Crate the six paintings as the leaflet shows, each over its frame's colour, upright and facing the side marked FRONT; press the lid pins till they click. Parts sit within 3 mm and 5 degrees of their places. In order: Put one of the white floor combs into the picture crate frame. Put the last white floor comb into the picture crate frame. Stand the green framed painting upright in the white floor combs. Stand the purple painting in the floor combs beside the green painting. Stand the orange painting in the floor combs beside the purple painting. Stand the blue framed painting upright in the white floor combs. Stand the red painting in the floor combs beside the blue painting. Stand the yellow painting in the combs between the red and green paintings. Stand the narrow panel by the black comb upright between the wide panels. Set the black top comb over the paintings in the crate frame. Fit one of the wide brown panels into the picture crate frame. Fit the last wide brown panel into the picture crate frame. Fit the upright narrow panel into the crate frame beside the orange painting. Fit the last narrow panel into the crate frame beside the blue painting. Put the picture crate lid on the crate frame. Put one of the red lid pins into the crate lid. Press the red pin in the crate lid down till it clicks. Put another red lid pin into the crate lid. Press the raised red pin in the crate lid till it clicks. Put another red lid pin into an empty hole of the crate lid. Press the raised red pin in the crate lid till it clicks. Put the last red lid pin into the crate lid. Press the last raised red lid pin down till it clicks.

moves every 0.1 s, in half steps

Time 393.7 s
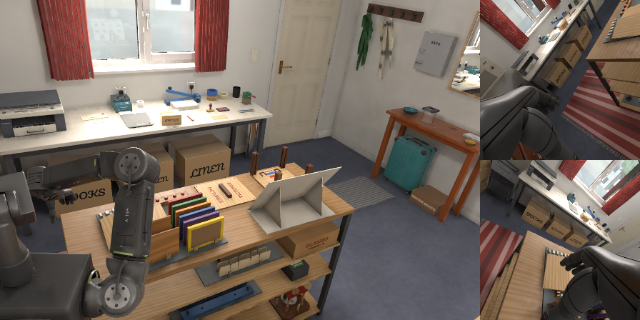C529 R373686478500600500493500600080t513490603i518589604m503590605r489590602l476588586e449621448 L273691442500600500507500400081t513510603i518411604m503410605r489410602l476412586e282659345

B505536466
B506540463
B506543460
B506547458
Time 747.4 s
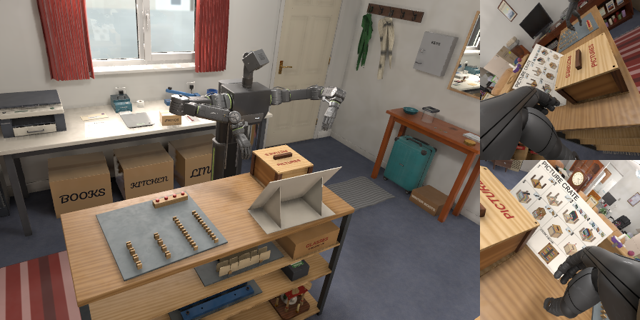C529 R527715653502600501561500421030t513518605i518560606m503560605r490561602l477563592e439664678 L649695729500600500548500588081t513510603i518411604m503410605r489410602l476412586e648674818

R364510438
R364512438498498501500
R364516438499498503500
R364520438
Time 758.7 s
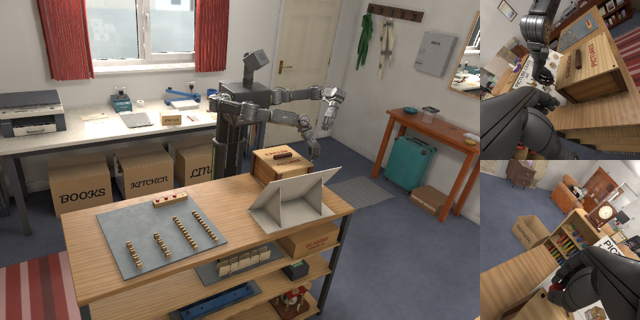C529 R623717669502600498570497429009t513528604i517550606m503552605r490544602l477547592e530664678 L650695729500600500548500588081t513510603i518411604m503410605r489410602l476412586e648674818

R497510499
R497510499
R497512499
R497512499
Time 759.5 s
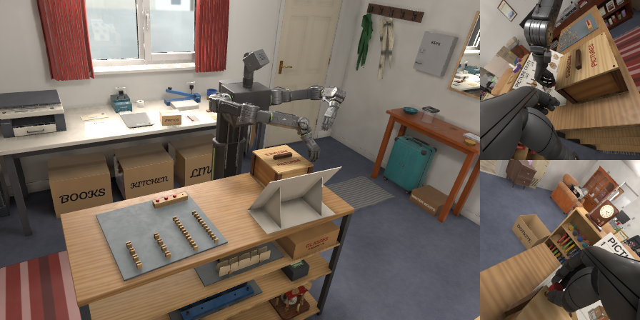C529 R624721669502600498570497429009t513528604i517550606m503552605r490544602l477547592e531666677 L650695729500600500548500588081t513510603i518411604m503410605r489410602l476412586e648674818

R498514504
R497514502e504516499
R497514502e503522498
R497516499e503524498
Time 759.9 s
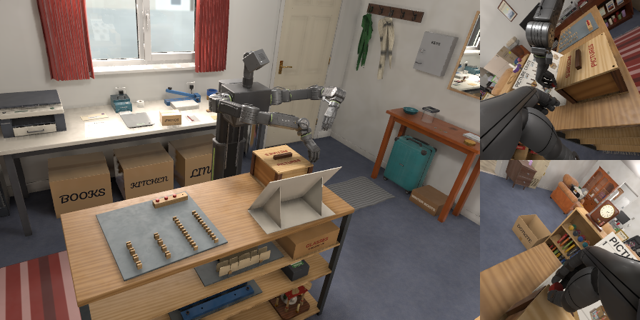C529 R624722669502600498571497429009t513528604i517550605m503551604r490544602l477547592e531668677 L649695729500600500548500588081t513510603i518411604m503410605r489410602l476412586e648674818

hold
R496514498
hold
hold
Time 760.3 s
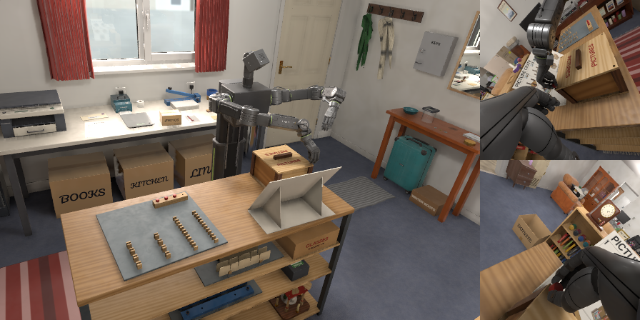C529 R624723669502600498570497429009t513528604i517550605m503551604r490544602l477547592e531670677 L650695729500600500548500588081t513510603i518411604m503410605r489410602l476412586e648674817

R497500502
hold
hold
hold
Rt501513496i500491497m500496499
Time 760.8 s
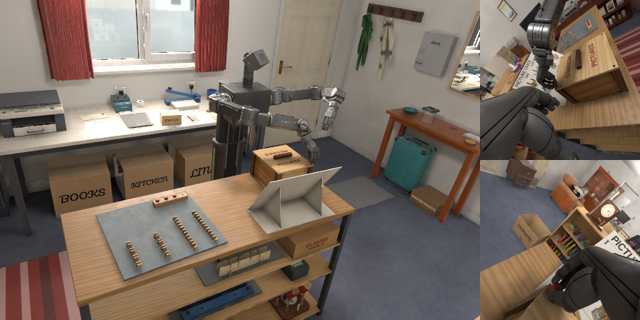C529 R624723669502600498570497429009t513528604i517550605m503551605r490544602l477547592e531670677 L650695729500600500548500588081t513510603i518411604m503410605r489410602l476412586e648674817

Rt500506499i500496499m500498500
R497502499t500499500i499500500m500500499
Rt500499500i499501500m500501500r500501500l500501500
Rt500499500i500502500m500502500r500502500l500502500
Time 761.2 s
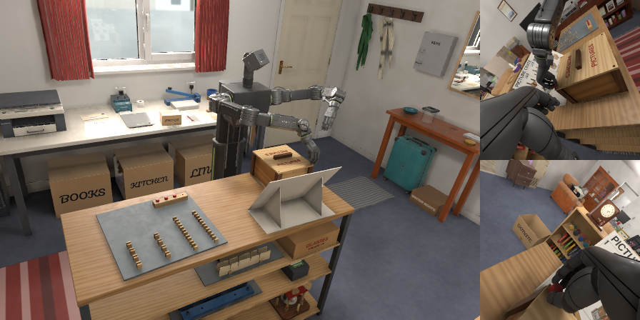C529 R624723669502600498570497429013t512526605i517551606m503552605r490545602l477547592e531670677 L650695729500600500548500588081t513510603i518411604m503410605r489410602l476412586e648674818

Rt500498500i500502500m500503500r500503500l500503500
Rt500497500i500504500m500504500r500505500l500505500
Rt500493499i500507499m500506500r500509500l500509500
Rt500495500i500506500m501503501r500510500l500508500
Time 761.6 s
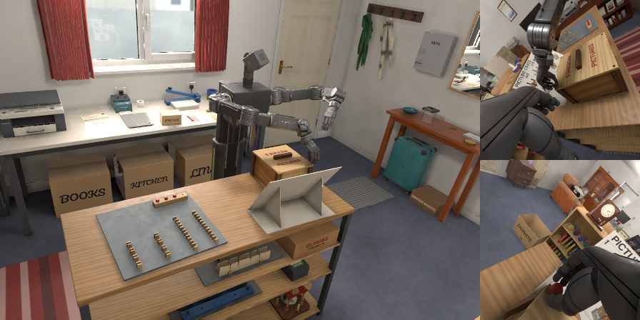C529 R624723669502600498570497429022t512522604i517556605m503558605r490552602l477554592e531670677 L650695729500600500548500588081t513510603i518411604m503410605r489410602l476412586e648674818

Ri500504500m501502500r500509500l500508500
Rl500505500
R496496501
R496490501
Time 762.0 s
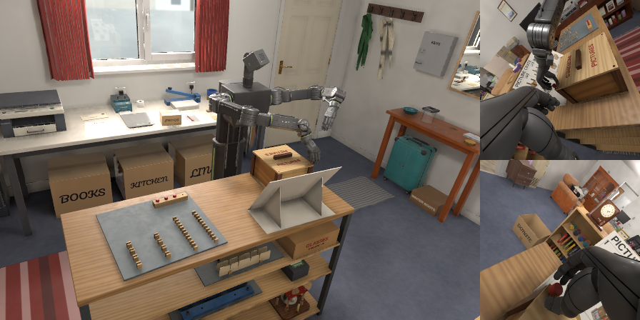C529 R624723669502600498570497429026t512520605i517559606m504558605r490559602l477560592e531670677 L650695729500600500548500588081t513510603i518411604m503410605r489410602l476412586e648674818

R497484499501500502500
R499482496502500503500
R506486487508500509500e520514513
R512492475514502515500
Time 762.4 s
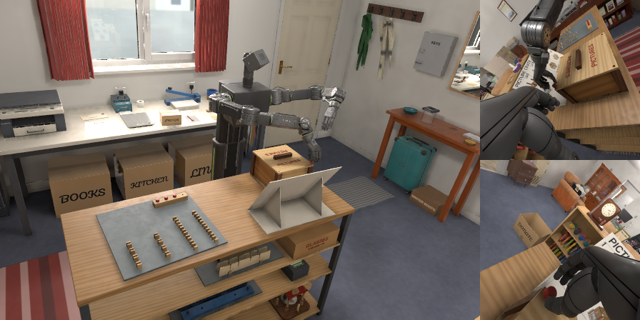C529 R625720668499600501570501429026t512520605i517559606m504558605r490559602l477561592e532670677 L649695729500600500548500588081t513510603i518411604m503410605r489410602l476412586e648674818

R515500471516500518500
R513504472515500516500
R508508483512500511500
R502510492
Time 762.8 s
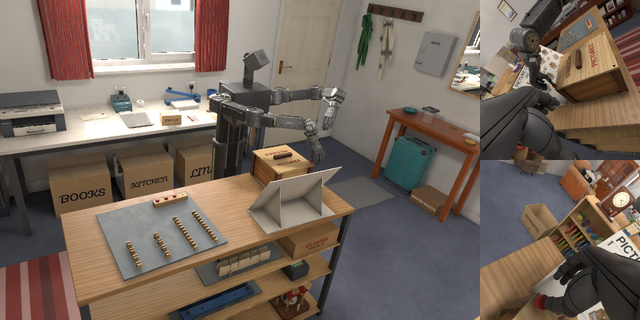C529 R627720664490599509570513429026t512520605i517559606m504558605r490559602l477561592e538673682 L650695729500600500548500588081t513510603i518411604m503410605r489410602l476412586e648674818

R499514498
R497514499
R497518499t500501500
R499522498
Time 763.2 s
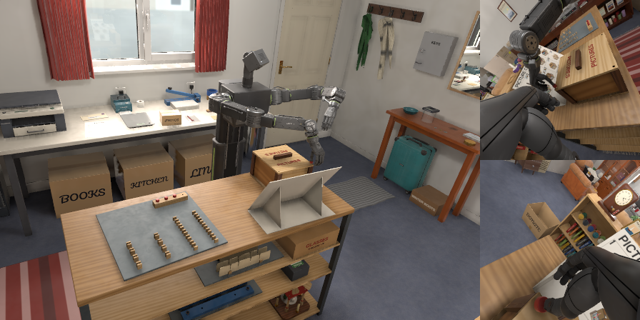C529 R627721664490599510569514429029t512517605i517559606m504558605r490559602l477561592e539674683 L649695729500600500548500588081t513510603i518411604m503410605r489410602l476412586e648674818

R501524497t501503500
R502526496t502506499
R502528496t503509499
R502526496t503509499
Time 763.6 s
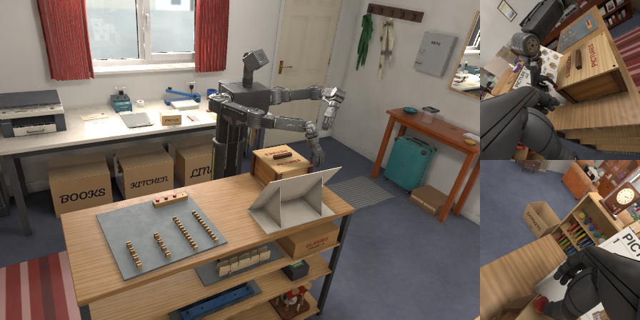C529 R627723663489599511569515430033t510513605i517559606m504558605r490559602l477561592e540676684 L649695729500600500548500588081t513510603i518411604m503410605r489410602l476412586e648674817

R501522497t504511499
Rt504513499
Rt505515498
Rt505516498
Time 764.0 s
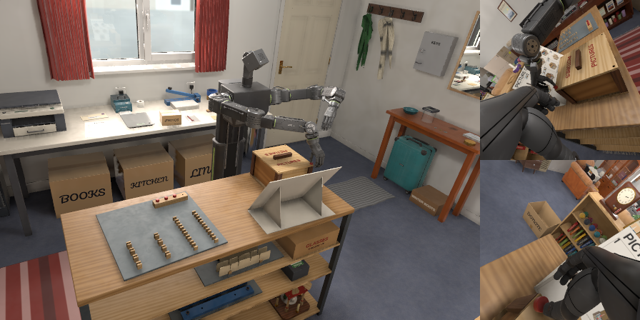C529 R627724663489599511569515430033t510513605i517559606m504558605r490559602l477561592e540676685 L649695729500600500548500588081t513510603i518411604m503410605r489410602l476412586e648674817

Rt505517498
R501520497t506519497
Rt506520497
R499504498497500499500t506521497
R494480499t507522496
R480462491499502498500t507522496
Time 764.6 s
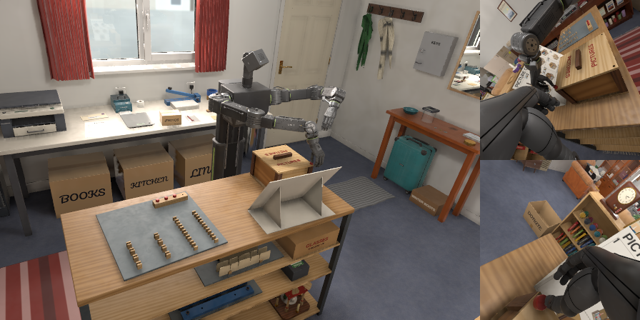C529 R627723663488599511569516430018t515528603i517559606m504558605r490559602l477561592e540676685 L650695729500600500548500588081t513510603i518411604m503410605r489410602l476412586e648674817

R460450483499504498500t504514497
R425452473498506497500t498493502e427462440
R393466460496508498500t496487503e402454430
R370482451496510498500t496487503e382450429
